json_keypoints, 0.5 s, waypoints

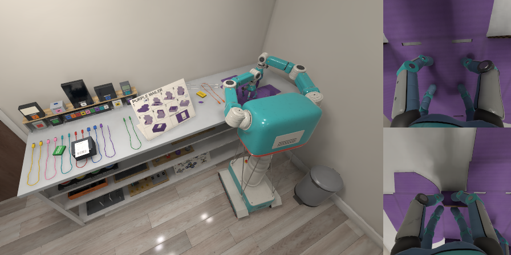R 622 -226 69, 8 1 -100, -84 54 -6, 23, tips 0 -18 123, 19 0 123, 0 19 123, -18 0 124. L 474 -87 15, -1 0 -100, 57 82 -1, 69, tips 0 42 123, 42 0 123, 0 -41 123, -40 0 123. Base. Camera -615 736 973, 66 -19 -73, -28 -96 0
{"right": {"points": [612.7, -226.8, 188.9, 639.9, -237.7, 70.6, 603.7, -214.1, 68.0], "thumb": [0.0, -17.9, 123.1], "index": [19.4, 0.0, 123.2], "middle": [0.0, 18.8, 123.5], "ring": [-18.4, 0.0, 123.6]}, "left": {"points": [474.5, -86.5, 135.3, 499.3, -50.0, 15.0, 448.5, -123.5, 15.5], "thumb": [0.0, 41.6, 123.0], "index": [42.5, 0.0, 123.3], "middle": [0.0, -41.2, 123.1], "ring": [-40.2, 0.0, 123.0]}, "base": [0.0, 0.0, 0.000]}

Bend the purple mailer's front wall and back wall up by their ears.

{"right": {"points": [617.5, -223.2, 171.7, 636.8, -228.8, 52.7, 616.1, -215.7, 51.3], "thumb": [0.0, -8.5, 123.2], "index": [10.4, 0.0, 123.3], "middle": [0.0, 7.9, 123.1], "ring": [-7.7, 0.0, 123.3]}, "left": {"points": [473.1, -85.8, 123.7, 497.9, -49.7, 3.4, 446.8, -122.7, 4.0], "thumb": [0.0, 42.1, 123.0], "index": [53.2, 0.0, 124.9], "middle": [0.0, -41.8, 123.7], "ring": [-42.2, 0.0, 124.0]}}
